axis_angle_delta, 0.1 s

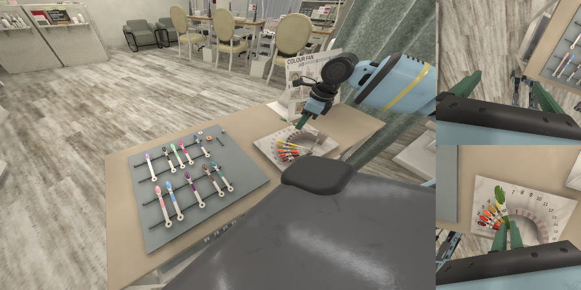R 354 -562 130, 10 4 -99, 31 -95 -1, 9. L 423 287 301, 0 0 -100, 0 -100 0, 110. Base. Head -37 47. Camera 198 -48 485, 54 -41 -73, -61 -79 0

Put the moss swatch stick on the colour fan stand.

right position: -0.4 -2.0 -0.1; rotation: -0.87 0.04 0.49 0.5; gripper: 0.0
left position: 0.0 0.0 0.0
base: 0.0 0.0 0.0
